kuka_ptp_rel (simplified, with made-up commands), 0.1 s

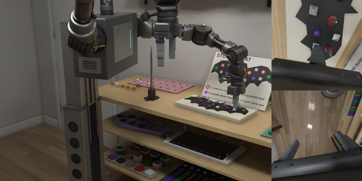R joints -27 142 34 98 -77 43 131, 477 -416 450, 0 0 -100, 0 100 0, 110. L joints 85 26 -112 56 -67 9 101, 631 328 53, 0 0 -100, 39 92 0, 0. Torso joints 783. Base. Camera 804 -1465 679, -37 88 -29, 92 38 -2

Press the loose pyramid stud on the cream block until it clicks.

R: PTP_REL {A1 0.12, A2 -0.08, A3 0.01, A4 0.15, A5 -0.03, A6 -0.03, A7 0.06}
L: PTP_REL {A1 0.79, A2 0.60, A3 0.42, A4 1.31, A5 -0.78, A6 -0.26, A7 0.44}
L: GRIP(0.4)
